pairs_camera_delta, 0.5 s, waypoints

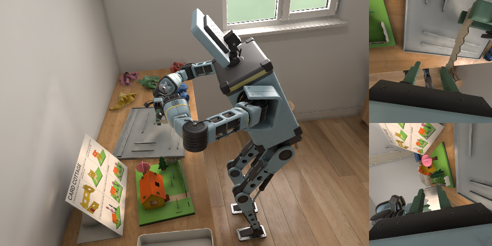R -142 -9 1548, 0 83 -55, 10 55 83, 31. L -28 18 1504, 12 56 82, 3 -83 56, 50. Base. Camera 1036, -10 -82 -57

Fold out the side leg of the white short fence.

R: position x=+0 y=+0 z=+0 grip=-30 | L: position x=-34 y=-40 z=+38 rotation rx=-0.1 ry=+0.2 rz=+0.1 | base forward=+0 left=+0 turn_left=+0.0
